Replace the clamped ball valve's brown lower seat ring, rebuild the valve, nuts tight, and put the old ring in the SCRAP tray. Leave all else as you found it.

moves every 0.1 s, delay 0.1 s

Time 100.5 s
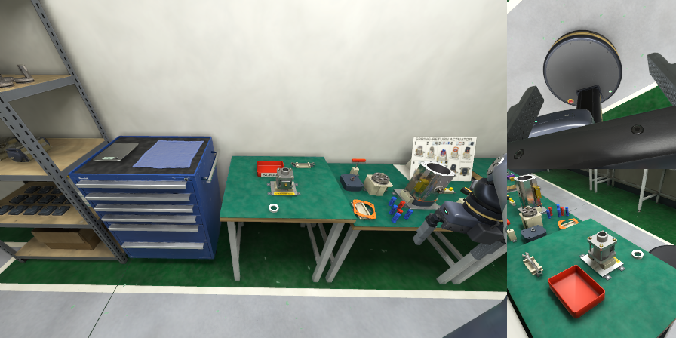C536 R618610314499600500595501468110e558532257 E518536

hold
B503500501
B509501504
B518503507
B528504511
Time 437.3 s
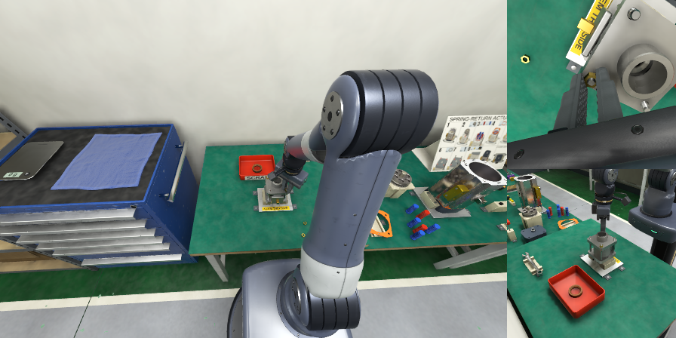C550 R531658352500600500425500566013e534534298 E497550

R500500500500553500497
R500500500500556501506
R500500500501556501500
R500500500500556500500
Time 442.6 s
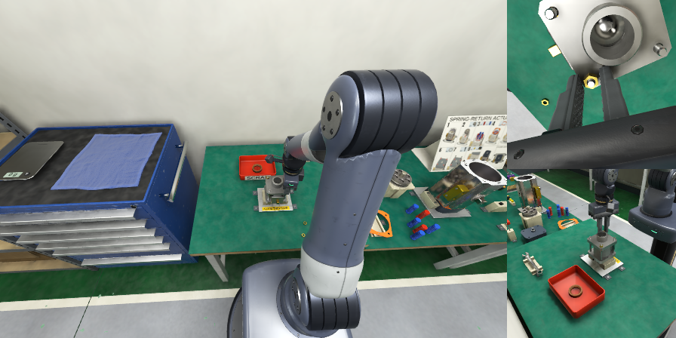C550 R534657354500600500502500600019e537532299 E497550

R500500499500446500500
R501500500500452500500
R501500500500460500500
R500500500500477500500
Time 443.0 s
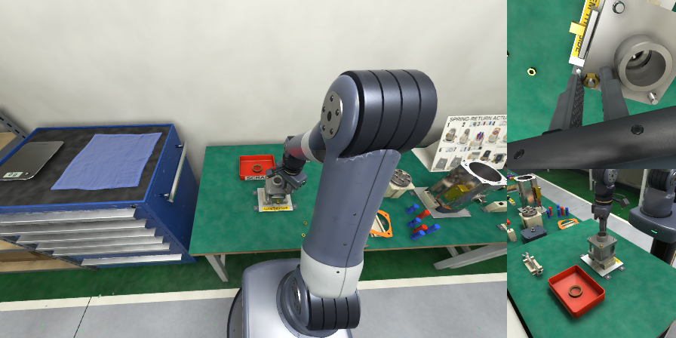C550 R534657354499600500433500574019e537532299 E497550

R500500499
hold
R501499499501500500490
hold
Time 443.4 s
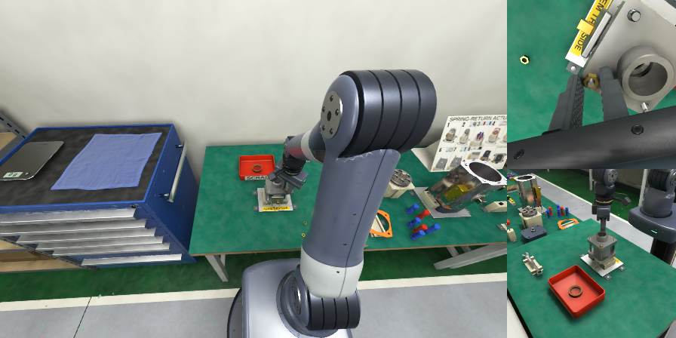C550 R534657354500600500423500564019e537533300 E497550

hold
hold
R500500500500504500500
R500500500500524500497
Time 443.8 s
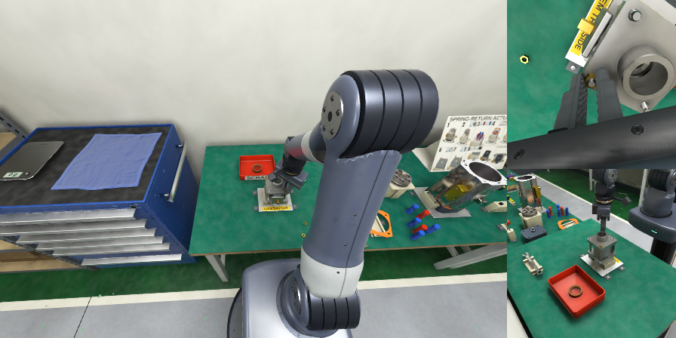C550 R534657354500600500424499565013e538532299 E497550

R500500500500544500497
R500500500500553501497
R500500500500555501506
R500500500500555501500
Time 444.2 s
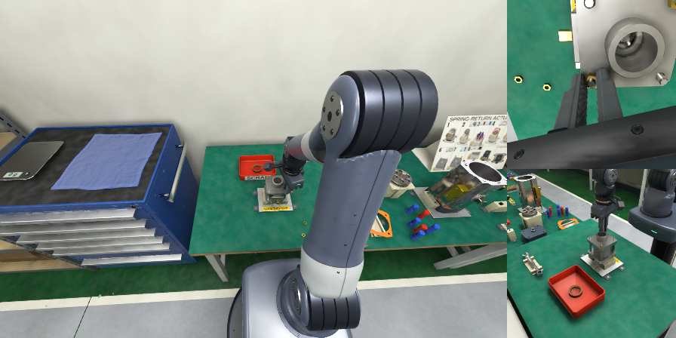C550 R531659352500600500479500598013e534534298 E497550

R500500500500556500500
R500500500500556500500
R500500500500556501500
R500500500500555501500
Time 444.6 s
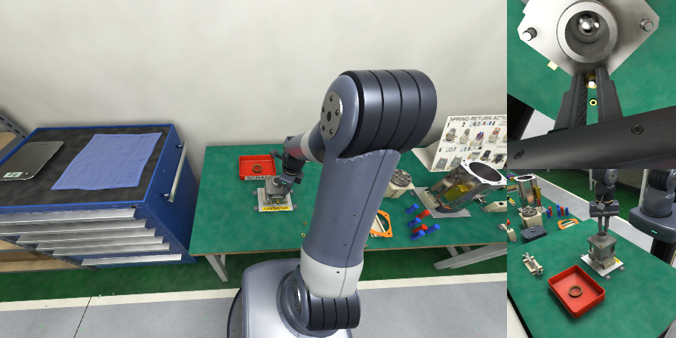C550 R531659352500600500558500581012e533534298 E497550

R500500500500556501500
R500500499500556501500
R500500499500556501500
R500500499500555500500
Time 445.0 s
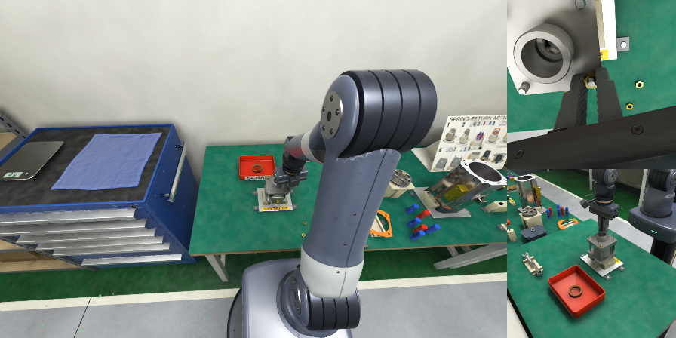C551 R531659352500600500599500512012e533534298 E497550

R500500499500555500500
R500500499500555501500
R500500499500556501500
R500500499500556501500
